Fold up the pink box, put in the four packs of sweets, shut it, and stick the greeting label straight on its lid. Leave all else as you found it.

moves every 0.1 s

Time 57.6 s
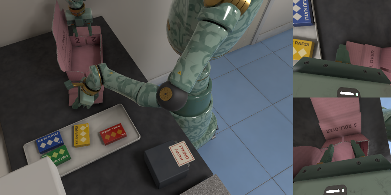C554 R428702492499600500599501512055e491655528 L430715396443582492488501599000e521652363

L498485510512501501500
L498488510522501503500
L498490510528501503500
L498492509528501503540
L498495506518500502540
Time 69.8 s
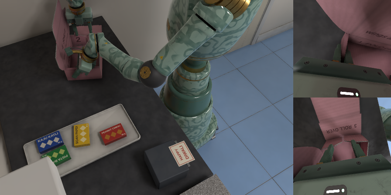C554 R428702495500600500599500510057e491655529 L424713436443582495491500600008e508657389

L500507499501500501500
L500507499500500500500
hold
hold
L500510499501500500500
L501512499501501500500
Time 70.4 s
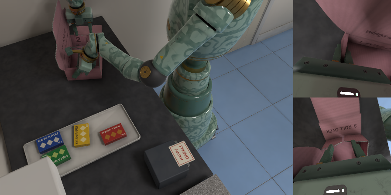C554 R428702494500600500600500510057e491655529 L424713436442582494491501600009e508657389

L501513499
L501514499
L500514499
L500514499
hold
hold
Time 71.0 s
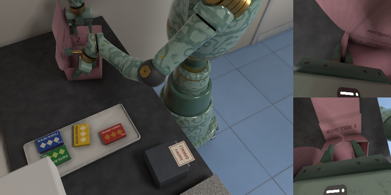C554 R428702495499600500600501510057e491655529 L424714436444582494491501600009e507657390

L500514499500501502500
L500514499498501502510
L500514499496501502506
L500514498495500502500
L499513498494500503500
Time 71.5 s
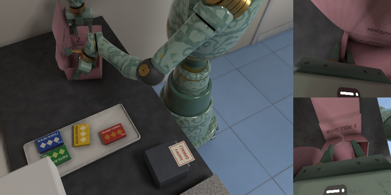C554 R428702494500600500600500510057e491655529 L425715436446584492493505600016e507657391

L499513498493499504500
L499514497494498504500
L499515498
L499516497
L499517497497496505500
hold
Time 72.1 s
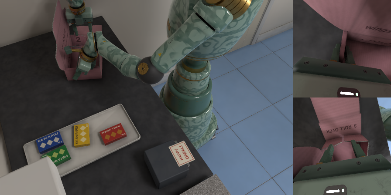C554 R428702494500600500600500510057e491655529 L425715436447584490496509599016e506656392

R498501500500500500500 L498501500500500500500
hold
hold
hold
hold
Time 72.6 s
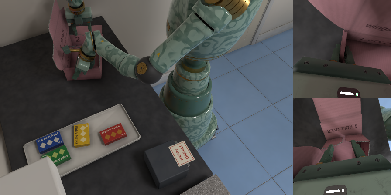C554 R427702495499600500600501510057e491655529 L424715436448585491497509600015e505656392

hold
R501504500 L500500500505497506517
R501505500 L500499499509495509500
L500500499506496507500
hold
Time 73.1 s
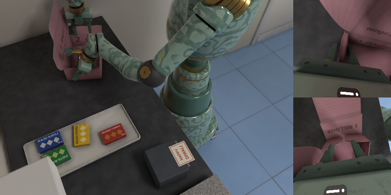C554 R427702494499600500600501510056e491655529 L424714436443582495492500600032e508657389

hold
hold
hold
L500502499500500502468
L499501499
L499500499502500502500
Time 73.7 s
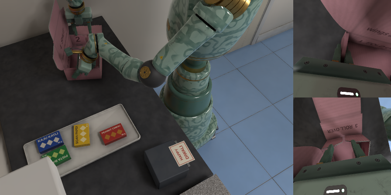C554 R427702494499600500600501510056e491655529 L424714436443582495492500600009e508657389

L499500500505500503500
L499501500502500502500
L499502500499500502500
hold
L499502500500500502500
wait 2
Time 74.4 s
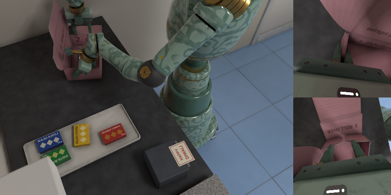C554 R427702494499600500600501510056e491655529 L424714436443582495492501600009e508657389

L500504500501500502509
L500506499
L500509499
L500512499
L500513499
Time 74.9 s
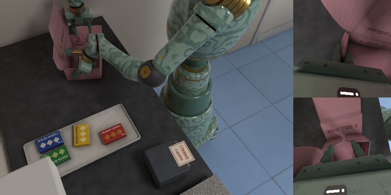C554 R427702494499600500600501510056e491655529 L424714436442581495492501600010e508657390

L500514499
L500514499499500502500
R501505500 L500514499498500503500
hold
hold
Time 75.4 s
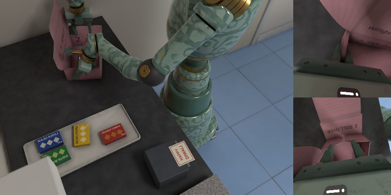C554 R427702495499600500600501510056e491655529 L424715436444583494492502600010e507657390

L499514498496500504510
L499514497493500504505
L499515497493500504500
L499515497493499505500
hold
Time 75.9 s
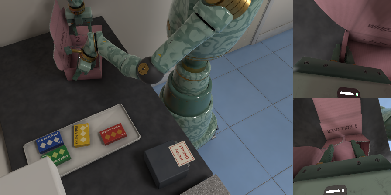C554 R427702495499600500600501510056e491655529 L424715435446583488494511599015e506657393

hold
L498514498498498506500
hold
hold
hold
L498510500503498507500
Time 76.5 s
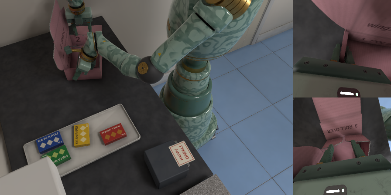C554 R427702495499600500600501510056e491655529 L424715435447584488495511599015e506657393

L498506501507498508517
L498501500507498508500
L498498499504498507500
L499499499
L499500499501499504500
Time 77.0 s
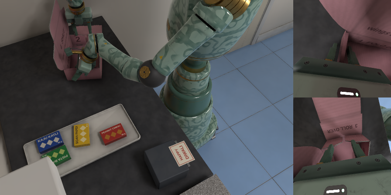C554 R427702495499600500600501510056e491655529 L424714436443582495493501600032e508657389

hold
hold
L500502499
hold
hold
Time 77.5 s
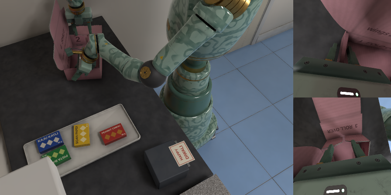C554 R427702495499600500600501510056e491655529 L424714436442581495492500600032e508657389

R501498500 L500503499500500501475
R501491500
R500483500
R500480498500499500496 L501503497
R500486491500494502500 L505503487500498502500
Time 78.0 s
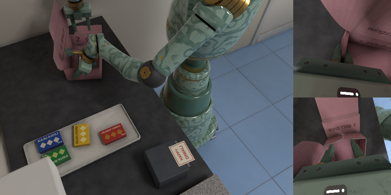C554 R428695494499600500599501512053e490654529 L424714435443582495491500600009e508657389

R501493485499489504500 L510503475500496502497
R501496481499487505500 L513503468500495502500
R501497481500487505500 L513503468499495502500
R501497481500487505500 L512503469499495502500
R501497481499486505500 L512503469500495502500
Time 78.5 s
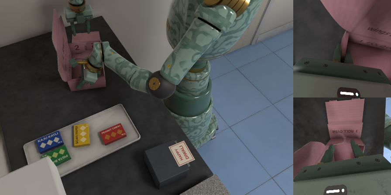C554 R428693484490599498593510536053e491654527 L431714420443582489482500598009e515658378

R501497481500486505500 L513502469500495502500
R501497481500487506500 L513502469499495502500
R501497482500487506500 L512502469499495502500
R501497484501488505500 L511502471499496502500
R500498490501493503500 L507502482499497502500
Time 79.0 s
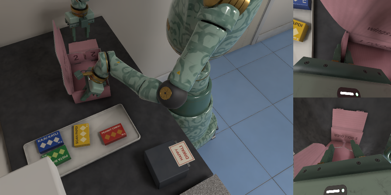C554 R428692474481598496580518557053e491654524 L437714404445582484473500596009e523656368

R500499496
L500502497
R500500500
hold
L500502498
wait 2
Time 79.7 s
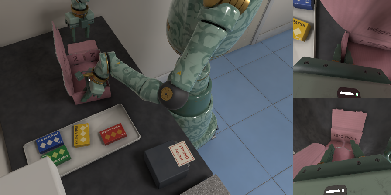C554 R428692474481598495580518557053e491654524 L438714404445582484472500596009e523656367

R490507509502485506460
R481513518504470512460
R479515524506465514460
R481515526508465515481
R483514527509466516500
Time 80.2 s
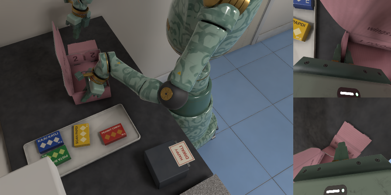C554 R421697482467594492545523586000e491655537 L438714404445582484472501596009e523656367

R484513528510467516500
R485513528512468516500
R485515527513470515500
R484522521511477512500
R485529515507485509500
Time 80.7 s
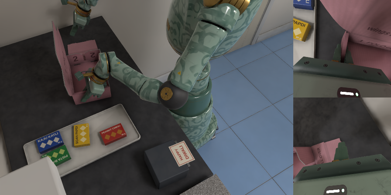C554 R411707498447584487480503598000e494653553 L438714404445582483472501596009e523656367

R491527507503492505500 L500502498500501502500
R498521502
R500516499
R501512499
R501506499
